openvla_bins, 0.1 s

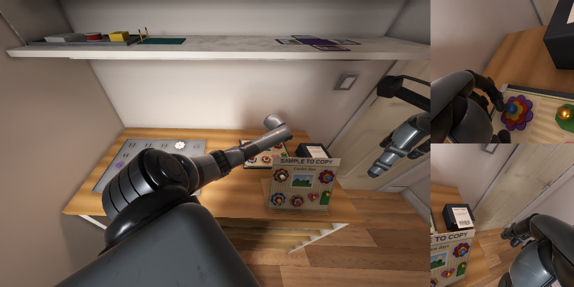R 360 29 304, 0 71 70, 81 -41 42, 96, tips 17 -13 122, 29 106 123, 6 107 125, -18 107 121. L 345 -3 839, 0 72 70, -64 54 -55, 13, tips 17 -26 108, 26 -67 110, 6 -44 75, -13 -40 67. Base. Head 54 44. Camera 624, 0 -71 -70

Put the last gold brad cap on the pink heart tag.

128 128 128 128 128 128 255 128 128 128 128 128 128 128 128 128 128 128 128 111 132 123 127 131 130 36 128 128 128 128 128 128 128 128 128 128 128 128 128 128 128 128 128
